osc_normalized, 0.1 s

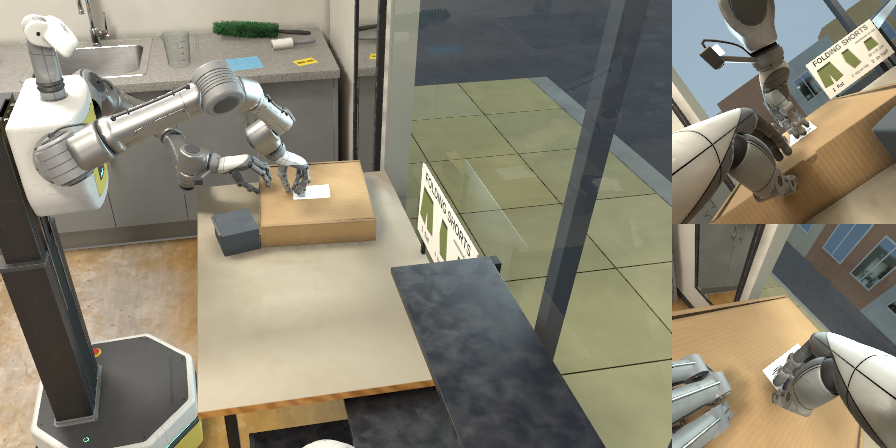R 659 53 94, -7 -2 -100, 97 22 -7, 5, tips 17 40 134, 25 62 136, 7 61 135, -12 62 131. L 569 108 81, 60 -12 -79, -77 15 -62, 29, tips 15 -28 134, 25 -73 135, 7 -74 135, -11 -74 131. Base. Camera 397 -1647 1139, 19 80 -57, 97 -23 0

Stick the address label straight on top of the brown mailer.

[0.057, 0.001, 0.013, 0.000, 0.000, 0.000, 0.91, 0.000, 0.000, 0.000, 0.000, 0.000, 0.000, 0.000, 0.000, 0.000, 0.000, 0.000, 0.000, 0.000, 0.000, 0.000, 0.000, 0.000, 0.000, 0.47, 0.000, 0.000, 0.000, 0.000, 0.000, 0.000, 0.000, 0.000, 0.000, 0.000, 0.000, 0.000, 0.000, 0.000, 0.000]
